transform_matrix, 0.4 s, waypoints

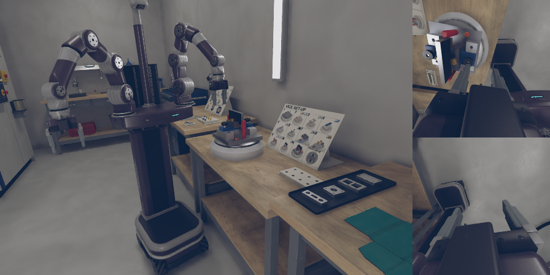R 269 -480 254, 0 0 -100, 0 -100 0, 94. L 299 279 329, -1 2 -100, -21 -98 -2, 50. Base. Camera 1330 -496 537, -80 52 -30, 56 83 -6
right matrix: 1.000 0.000 -0.002 0.269 0.000 -1.000 0.001 -0.480 -0.002 -0.001 -1.000 0.254; gripper: 0.094
left matrix: 0.978 -0.208 -0.006 0.299 -0.208 -0.978 0.019 0.279 -0.010 -0.018 -1.000 0.329; gripper: 0.050
base: 0.000 0.000 0.000

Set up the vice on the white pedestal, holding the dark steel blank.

right matrix: 1.000 0.000 -0.001 0.269 0.000 -1.000 0.001 -0.480 -0.001 -0.001 -1.000 0.254
left matrix: 0.978 -0.208 -0.004 0.302 -0.208 -0.978 0.005 0.263 -0.005 -0.004 -1.000 0.331
